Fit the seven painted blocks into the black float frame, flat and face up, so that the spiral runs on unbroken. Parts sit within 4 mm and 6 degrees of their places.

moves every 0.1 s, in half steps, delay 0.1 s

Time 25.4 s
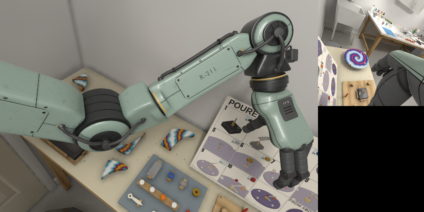C547 R574589307511599502538497408115t519487648i527625649m505626650r484626645e480572307

hold
E504490
E512466
E520440
E525428
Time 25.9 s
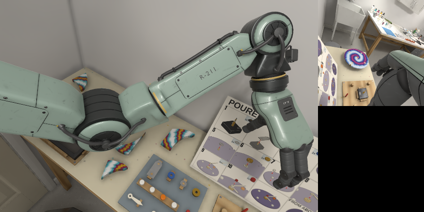C547 R574589307511599502538497408115t519487648i527625649m505626650r484626645e480572307

E521438
hold
hold
hold
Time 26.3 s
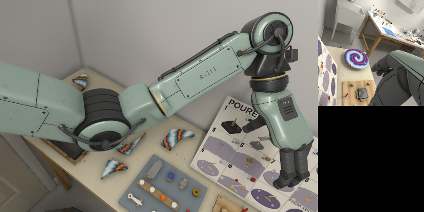C547 R574589307511599502538497408115t519487648i527625649m505626650r484626645e480572307

hold
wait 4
Ri501500500r500492501
Ri502500500m501500500r500462497
Ri503500500m502500500r502429468
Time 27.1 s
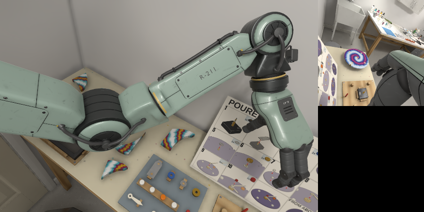C547 R574589307511599502538497408115t519487648i528625649m505626650r484620646e480572307

Rm503500500r502438444
Rr504469443
Rr501494468
hold
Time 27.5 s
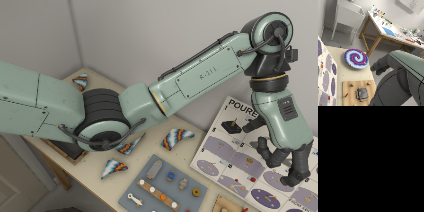C547 R574589307511599502538497408115t519487647i530625649m508626650r486549586e480572307

Rr500500497
R497500502500496500500t500503501i500494501m500497500
R489500505500490500500t500506501i500491501m500493500r500500499
R480500510498482501500t500509501i500490500m500491500
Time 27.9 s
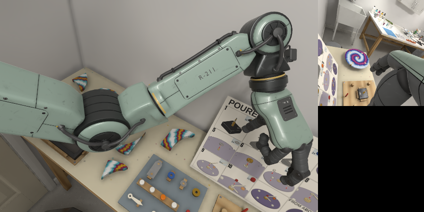C547 R574589307511599502540497409114t520489648i530621650m508624650r486549580e480572307

R473502514497476500500t500510500i500490500m500490500
R467506519499468498500t500510500i500490500m500490500
R460510523498460501500t500510500i500490500m500489500
R453516527497454500500t500510500i500490500m500489500
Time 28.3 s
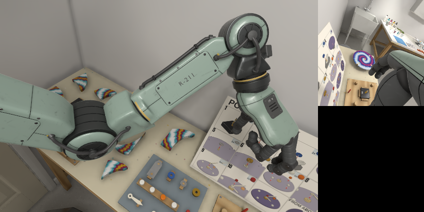C547 R567590311511599503559496419088t520502649i530607650m508611650r486548580e473580306

R448524530497448500500t500511500i500490500m500489500
R442530532497444500500t500511500i500496500m500490500
R442534532497442500500t500503500i500495500m500495500
R440540533497442500500t500503500m500496500
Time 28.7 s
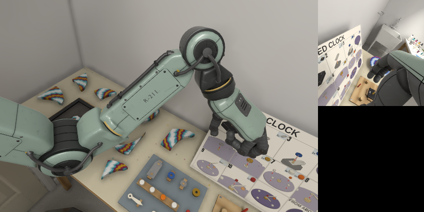C547 R555595318510599504586494450063t520515649i530597650m508597650r486548580e460592302

R442544532499442498500t500503500
R442546532499442498500t500506500i500498500m500496500r500500499
R442548532499442498500t499500500i501500500m500499500r501500500
R441550535499442498500t499500500r501500500
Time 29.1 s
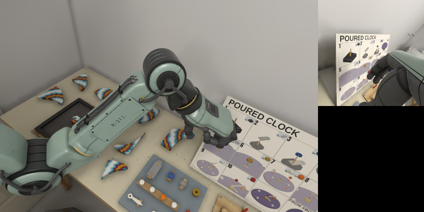C547 R542605325509599506599491494055t520519649i530593650m508593650r486548579e444602295

R441550535502442499500t500499500i500501500m500501500r500500501
R442550532502442499500r499500500
R442550532500442497500
R442550532500440497500
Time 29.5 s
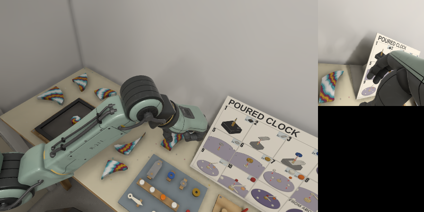C547 R529616333508599508592489538057t519518649i531594650m508594650r486548580e431608289

R442546532502440499500
R443544533502442499500
R443542533502442499500
R443536533502442499500
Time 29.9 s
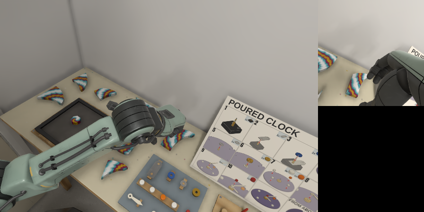C547 R515626340506599511565487575057t519518649i531594650m508594650r486548580e422610285

R442530532502442499500
R443524533503440500500
R443516533503442500500
R446510531503444500500
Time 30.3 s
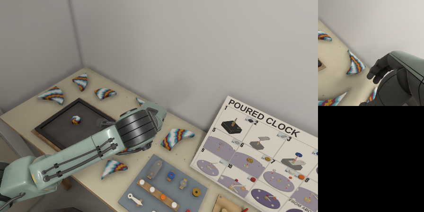C547 R502631348503599515526485595057t519518649i531594650m508594650r486548580e421610285

R449506529501448502500
R455502527501454502500
R459500525503458500500
R465500520501462502500
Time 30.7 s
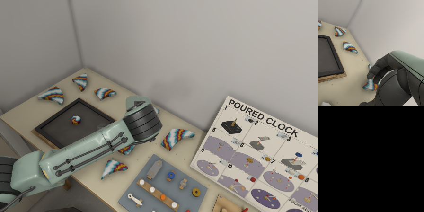C547 R491632354498599516488484598057t519518649i531594650m508594650r486548580e424609287

R471502518501468502500
R477500516501474502500
R479500512501480502500
R484500509501486502500
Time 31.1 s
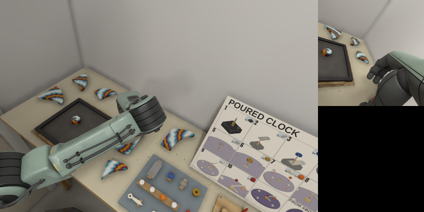C547 R484632358495599516466483592057t519518649i531594650m508594650r486548580e428608290

hold
hold
hold
R500496500
R500484500e501484502
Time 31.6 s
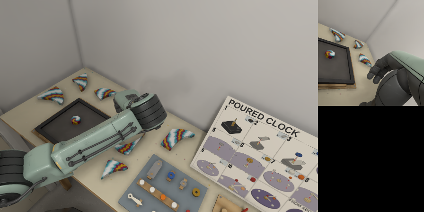C547 R483632359493598516462482591057t519518649i531594650m508594650r486548580e429608291

R500468500e500466500
R500456500e501456502
R499448498e504456502
R500450500e504458502
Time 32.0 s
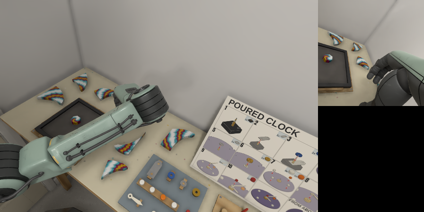C547 R483624359493598516462482591057t519518649i531594650m508594650r486548580e429602291

R500458500e501460502
R500462500e500460500
R500470500e497460500
R500486500e497472500
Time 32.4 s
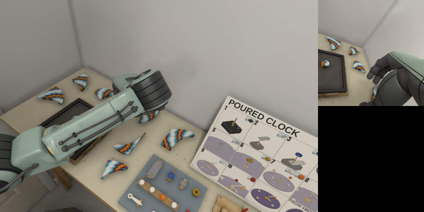C547 R483614359493598516462482591057t519518649i531594650m508594650r486548580e429593291

hold
hold
hold
hold
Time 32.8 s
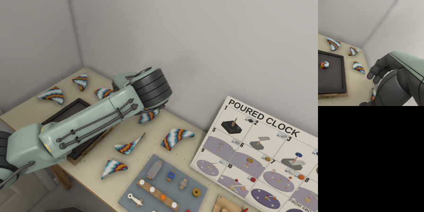C547 R483614359493598516462482591057t519518649i531594650m508594650r486548580e429589291

R498508484497494500500t500501500i500499500m500499500
R497524468495490496500
R497548461494490495500t500505500i500498500m500498500r500500499
R494568457493490497500t500501500r501500500
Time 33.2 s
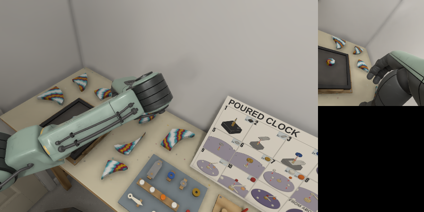C547 R483618354494599514457485589056t519518649i531593650m508593650r486548580e428590290

R496584456493492497500t500501500
R497590458493492497500t500504499i500497499m500497499r500500499
R496588456492490496500t500501500i500498500m500499500r499500500
R496582456492490496500t500502500m500499500
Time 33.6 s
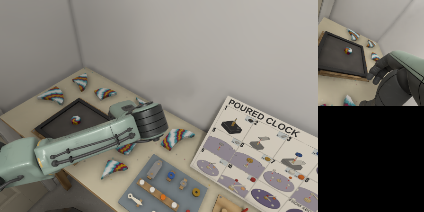C547 R482637344495600509451490587049t519522648i531591650m508590649r487549579e424591287

R496564454494490495500t500499500r500500501
R496544454494488495500
R495530459492490496500
R496520471495494496500
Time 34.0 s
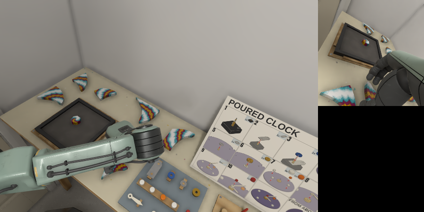C547 R481650334498600504443496582049t519522648i531590650m508590650r486548580e422591285

R498508484496496498500
hold
hold
R500500500
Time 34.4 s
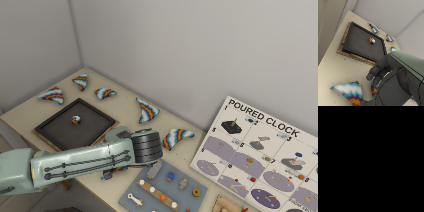C547 R481652331499600501441498581050t519522648i531590650m508590650r486548580e421592285

R498500497
R488502487500502500500
R478506479500506500500
R477518477500506500500
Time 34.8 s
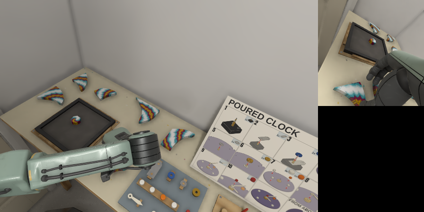C547 R479652329499600501442499582050t519522648i531590650m508590650r486548580e420592284

R480530480500506500500
R489530488
R496522498t500501500i500498500m500499500
R500512500t500505500i500494500m500495500
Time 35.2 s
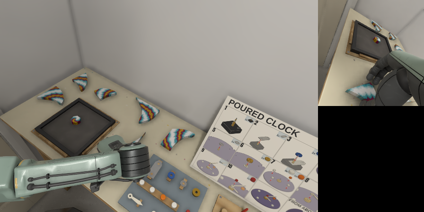C547 R475658325499600501445498584050t519522648i531590650m508590650r486548580e414593282

Rt500508500i500491500m500492500
Rt500511500i500490500m500490500
Rt500510500i500494500m500495500
Rt500500499i500499499m500500499
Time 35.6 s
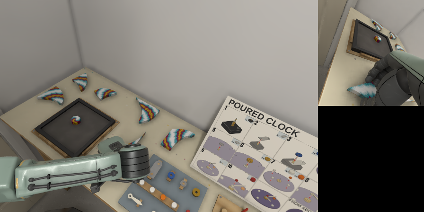C547 R476659325499600501445499584035t519528649i531581651m508583650r486548580e414593282

Rt501504499i499498499m500498499r500500498
Rt501508498i499496499m500496498r500500496
R500496500t501509498
R500484500t500506499i500497499m500498499r500500496
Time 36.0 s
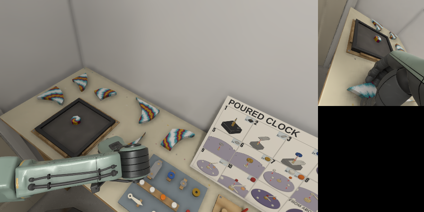C547 R476659325499600501445499584035t520528649i531581650m508583649r486549577e414593282

R500470503500502500500t500505499r500500497
R498456514500510500500m500497499r500500497
R494450529500520500500r500501497
R490462544500532500500
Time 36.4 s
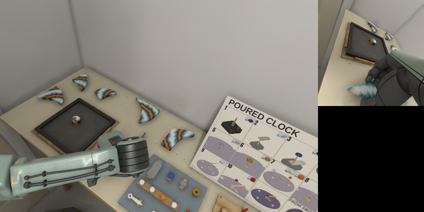C547 R475651327500600501450499587035t519528648i531581650m508583649r486549573e413593282

R486478556500540500500t501507499r500501497
R482490567502548499500t501508498i499496499m500496499r500501497
R478498572502554499500
R474502570503556500500t501509498i499495499m500495499r500501498
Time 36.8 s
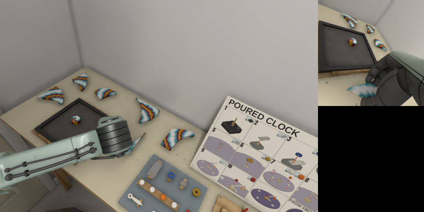C547 R472647341500600501481499598035t520528648i531581650m508583649r486550569e405593280

R473500566503554500500r500501499
R473500559503550498500r500501499
R474502550503544498500
R476502542502542499500
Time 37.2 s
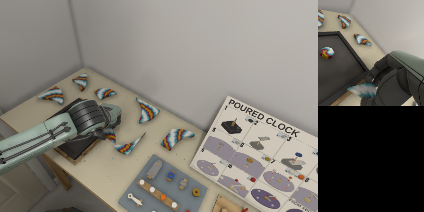C547 R466647355500600501520499598034t520528648i531581650m508583649r486551568e396593274

R476500539502540499500
R477500536502536499500
R478500535502536499500
R477500533502536499500
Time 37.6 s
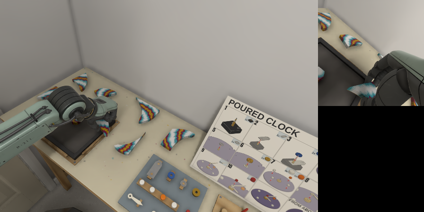C547 R461647363501600501548499588034t520528648i531581650m508583650r486552567e394592269

R474500533500536500500
R474500533500536500500
R474500533502536499500
R473502531503538500500
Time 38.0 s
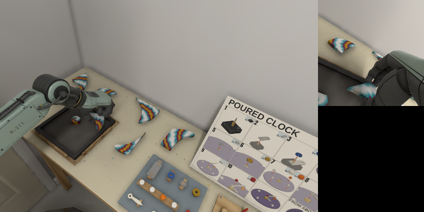C547 R456647370502600501571498571034t520528648i531581650m508583649r486552567e397592268

R472500533501540502500
R472500533500540500500
R472502533500540500500
R472504530500536500500
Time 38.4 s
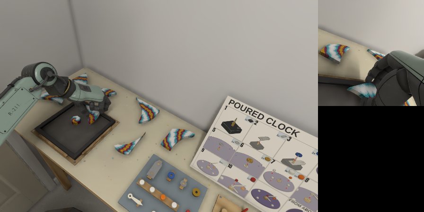C547 R449647377502600501589498546034t520528648i531581650m508583649r486552567e402593274

R474504526500532500500
R478506518500528503500
R483508514500522503500
R488512511500514500500
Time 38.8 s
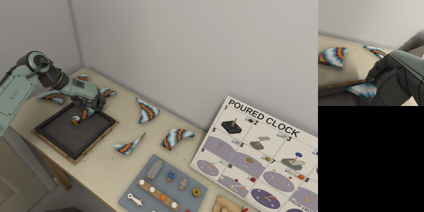C547 R444648382502600500597498523034t520528648i531581650m508583649r486552567e404593284

R492514506500508500500
R497510502
hold
hold
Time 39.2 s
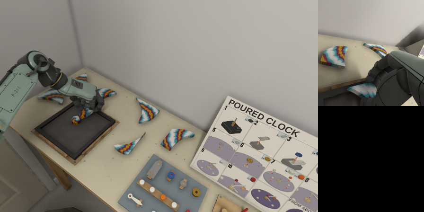C547 R443651384502600500598498518034t520528648i531581650m508583649r486552567e404593288

R501502502500496500500
R500504503500492500500t500508499
R500508503i499496500
R500512500t500507499m500496499
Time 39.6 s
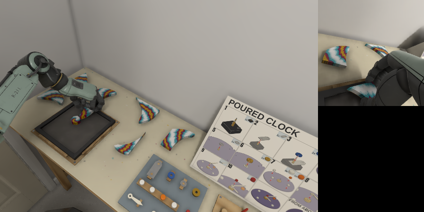C547 R443651384502600500598498521034t520528648i531581650m508583649r486552567e404593288

R500510500i500497499
R500506500t500507499
R497504500500502500500
R497504500
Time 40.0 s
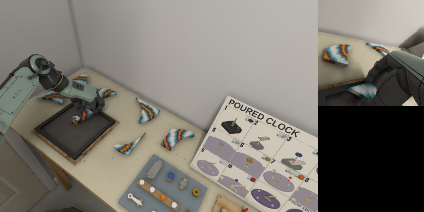C547 R443653384502600500598498521035t519528648i531581650m508583650r486552567e404593288

R500506500
R500508500
hold
hold
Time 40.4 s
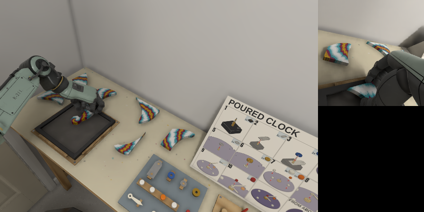C547 R442655384502600500598498521035t519528648i531581650m508583650r486552567e404593288

Rt500505499i499498500m500497499
Rt500502500i500499500m500499500
Rt500499500i500501500m500501500
hold
Rt500499500i500501500m500501500
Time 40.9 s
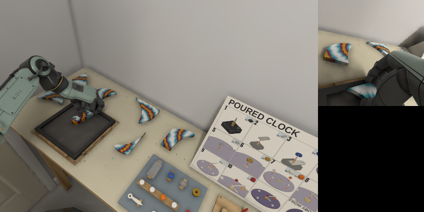C547 R442655384502600500598498521036t519527649i531581650m508583650r486552567e404593288

Ri500502500m500501500
Rt500497500i500504500m500503500
Rt500496500i500506500m500504500
Rt500498500i500506500
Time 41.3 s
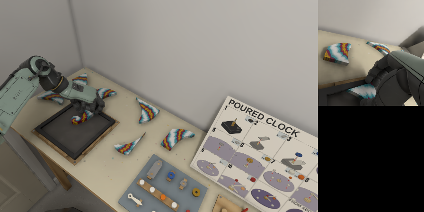C547 R442655384502600500598498521040t519525649i531583649m508585650r486552567e404593288

hold
hold
Ri500499500
Ri500498500
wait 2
R500480500t500497500i500505500m500503500r500498504
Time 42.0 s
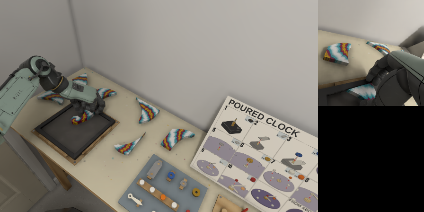C547 R442655384502600500598498521045t519523649i531587649m508588650r486552567e404593288

R501462502500496500500t500494500i500509500m500507500r500499506
R503464510500484500500t500491500i500511500m500510500r500499506
R506476518498470501500t501490500i500510500m500510500r500499507
R506486523500460500500r500499506
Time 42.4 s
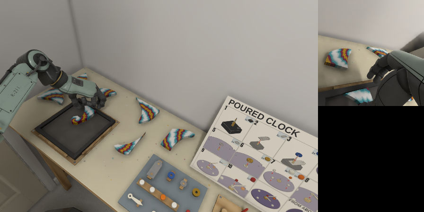C547 R443648386502600501596498529062t519516649i531597650m508597650r486550574e404593287

R507494527500454500500r500499504
R509498530500448500500t500499500r500499502
R510500535501444502500
R509500533501444502500
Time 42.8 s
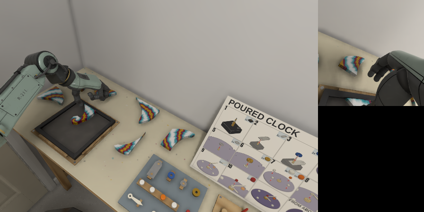C547 R444647392502600500578499562072t520511649i531601650m508601650r486548579e405593286

R510500532502446499500
R509500530502448499500
R508500531501448502500
R509500533501448502500
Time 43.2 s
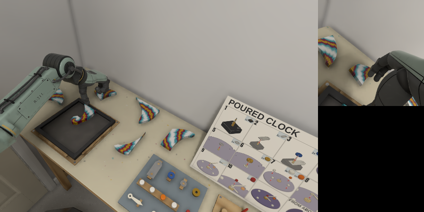C547 R446647399501600501546499589072t520511649i531601650m508601650r486548579e406593288

R510500532501448502500
R509500530500446500500
R510500532500444500500
R510500535501444502500
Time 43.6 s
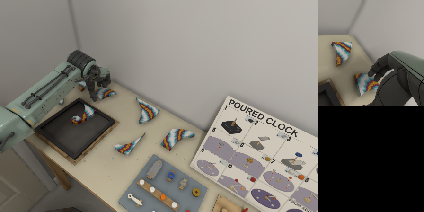C547 R448647407501600501506499600072t520511649i531601650m508601650r486548579e412591297

R510500535501444502500
R509500533500444500500
R509500530500450500500
R508500529500454500500
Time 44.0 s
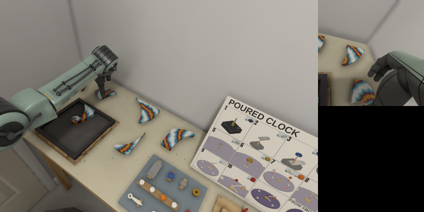C547 R450647414500600501464499593072t520511649i531601650m508601650r486548579e422587311

R507500524500458500500
R505502521500464500500
R504504517500472500500
R505506514500476500500
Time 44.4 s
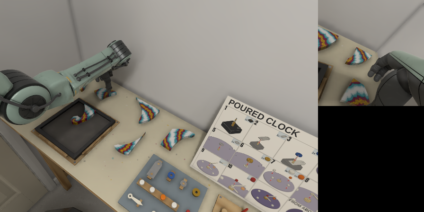C547 R452648419500600501438499578072t520511649i531601650m508601650r486548579e430579324

R504510512500482500500
R501512509500486500500
R501508504
hold
